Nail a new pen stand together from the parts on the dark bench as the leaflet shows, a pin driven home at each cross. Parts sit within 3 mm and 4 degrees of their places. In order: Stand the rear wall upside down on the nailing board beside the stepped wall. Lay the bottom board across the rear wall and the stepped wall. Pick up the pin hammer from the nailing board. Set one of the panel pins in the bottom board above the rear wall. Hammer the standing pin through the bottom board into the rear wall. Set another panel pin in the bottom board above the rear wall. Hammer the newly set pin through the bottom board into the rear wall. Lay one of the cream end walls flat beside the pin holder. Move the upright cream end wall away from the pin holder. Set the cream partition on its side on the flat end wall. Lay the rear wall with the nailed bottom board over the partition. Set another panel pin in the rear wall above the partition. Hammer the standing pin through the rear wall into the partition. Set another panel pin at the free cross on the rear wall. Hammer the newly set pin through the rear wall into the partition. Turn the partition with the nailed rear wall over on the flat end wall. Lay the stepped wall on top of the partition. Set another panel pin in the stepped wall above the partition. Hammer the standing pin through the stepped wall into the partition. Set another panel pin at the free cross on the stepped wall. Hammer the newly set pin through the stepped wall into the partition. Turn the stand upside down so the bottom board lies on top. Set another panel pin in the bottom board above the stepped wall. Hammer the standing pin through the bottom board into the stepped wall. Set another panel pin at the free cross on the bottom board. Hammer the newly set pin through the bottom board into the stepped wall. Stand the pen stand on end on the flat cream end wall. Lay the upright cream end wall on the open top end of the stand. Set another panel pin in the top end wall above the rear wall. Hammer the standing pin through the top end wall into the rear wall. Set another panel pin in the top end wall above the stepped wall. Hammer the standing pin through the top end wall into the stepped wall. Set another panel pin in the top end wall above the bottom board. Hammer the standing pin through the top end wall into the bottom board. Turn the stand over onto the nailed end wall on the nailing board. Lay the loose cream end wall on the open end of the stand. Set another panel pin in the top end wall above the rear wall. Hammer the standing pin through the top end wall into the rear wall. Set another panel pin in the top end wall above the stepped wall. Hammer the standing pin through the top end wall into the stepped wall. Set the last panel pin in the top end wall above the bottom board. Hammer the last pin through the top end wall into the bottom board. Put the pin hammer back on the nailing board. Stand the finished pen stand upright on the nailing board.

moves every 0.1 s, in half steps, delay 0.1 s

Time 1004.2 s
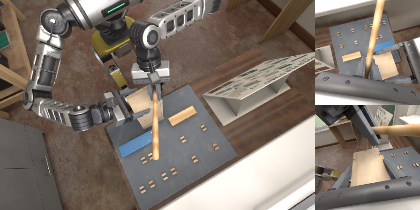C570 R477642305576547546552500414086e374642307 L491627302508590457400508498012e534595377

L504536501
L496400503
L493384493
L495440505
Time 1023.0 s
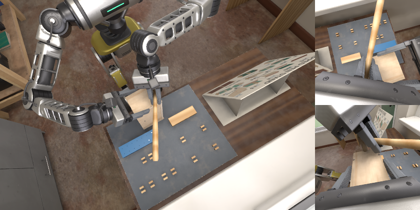C570 R477642305576546545552498414086e374642307 L491637301509589456400509498013e535600376

L501516496
L502510498
L500508498
hold
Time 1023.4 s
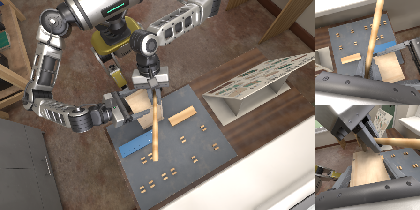C570 R477642305576546546552499415086e374642307 L491637301510589455401510498013e535600377

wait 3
L502514498
L502518498
L504528497
L503538495
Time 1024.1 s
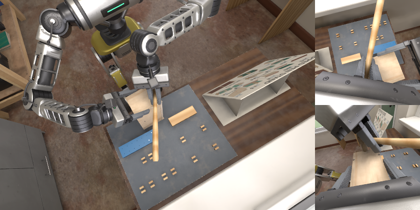C570 R477642305576546546552499415086e374642307 L491637301510589455400510498013e535600377

L503546495
L505552493
L505552493
hold
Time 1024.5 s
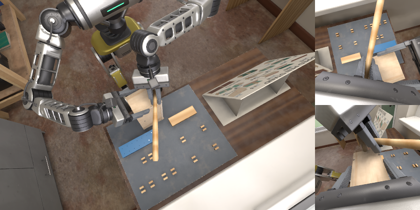C570 R477642305576546545552498414086e374642307 L491637301509589456400509498013e535600376

hold
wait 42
L505548493
L505536493
L503524495
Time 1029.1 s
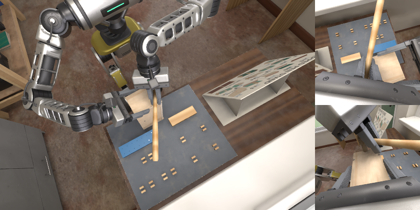C570 R477642305576546545552498414086e374642307 L491637301509589456400509499013e535600376

L501516496
L502510498
L502508498
hold
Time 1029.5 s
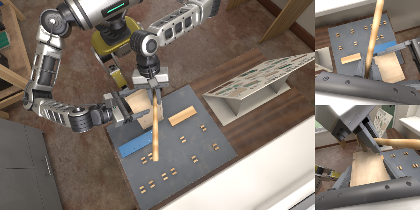C570 R477642305576546546552499415086e374642307 L491637301510589455401510498013e535600377

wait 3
L502514498
L502518498
L504528497
L503538495
L505546495
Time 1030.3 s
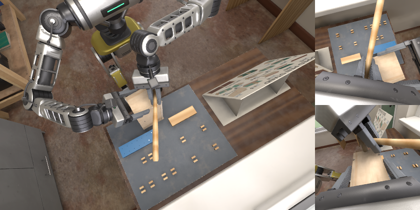C570 R477642305576546546552499415086e374642307 L491637301509589455400510498013e535600377

L505552495
L505552493
hold
hold
